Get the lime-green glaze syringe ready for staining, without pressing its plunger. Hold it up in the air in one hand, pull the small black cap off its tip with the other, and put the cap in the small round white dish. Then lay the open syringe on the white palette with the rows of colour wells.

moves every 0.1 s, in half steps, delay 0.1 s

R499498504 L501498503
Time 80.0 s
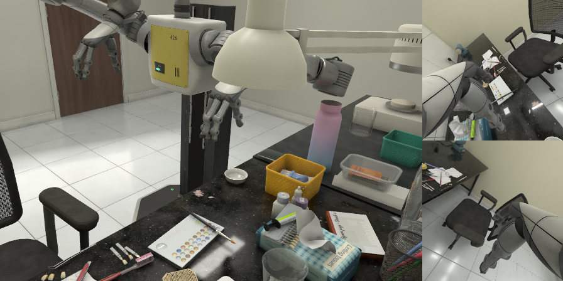C523 R423558505500600500433500426104t509490633i525612635m507613635r489613631e365501569 L513574443500600500567500574104t509510633i525388635m507387635r489387631e600554506

hold
R501498503 Lr499511501
L499496504r499545493
Li501500500r500564468
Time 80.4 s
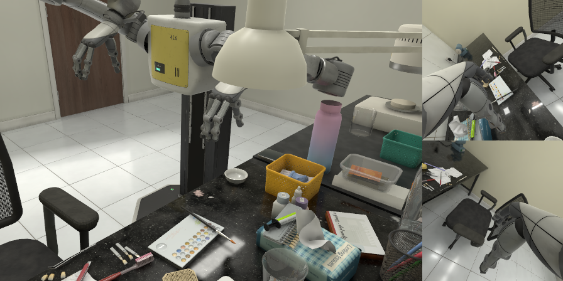C523 R423558505500600500433500426104t509490633i525612635m507613635r489613631e366501569 L513574443500600500567500574104t509510633i525388635m507387635r488402632e600554506

Lr501555443
Lr502526449
hold
Lr500500492
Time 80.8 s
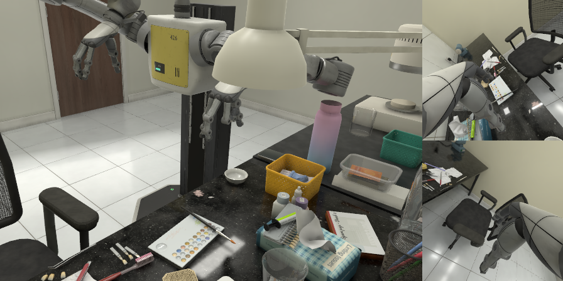C523 R423558505500600500433500426104t509490633i525612635m507613635r489613631e366501569 L513574443500600500567500574104t509510633i526388635m507387635r489456574e600554506

Lr500500497
Ri499500500m500498500
Ri497500500m499479498r500489501
Ri494500500m498453484r499455493
Ri493500499m500441458r499436468
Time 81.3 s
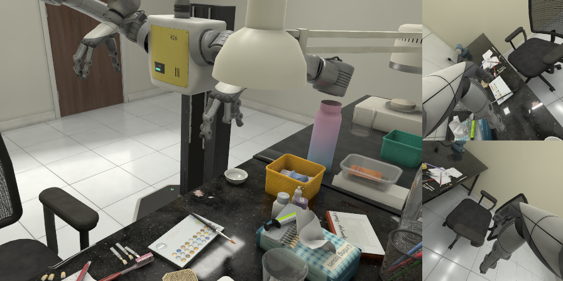C523 R423558505500600500433500426095t509490633i522612635m505590632r488598632e366501569 L513574443500600500567500574104t509510633i526388635m507387635r489456572e600554506

Rm501457453r500445443
Rm502481466r501474448
Rr501494475
Rm500498493r501499493
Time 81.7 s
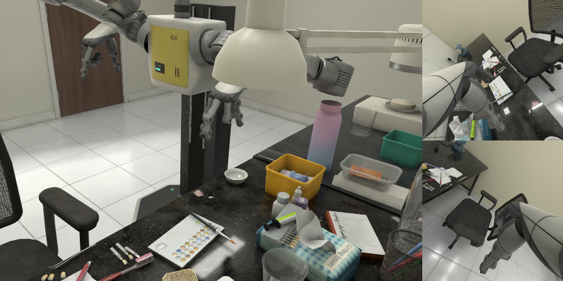C523 R423558505500600500433500426074t509490633i517612634m507547586r489543574e366501569 L513574443500600500567500574104t509510633i526388635m507387635r489456571e600554506

Rm500500495r501500497
R503498503499498502500t500504501i499492502m500500496 L502500501500498500500t501496501i500503501m500502500
R513498500496490505500t501508501i499489502r500501498 L507502498500492500500t501492501i500507501m500506500
R522498497494482511500t502510500i500486501 L511502493500488500500t502490500i500510500m500509500
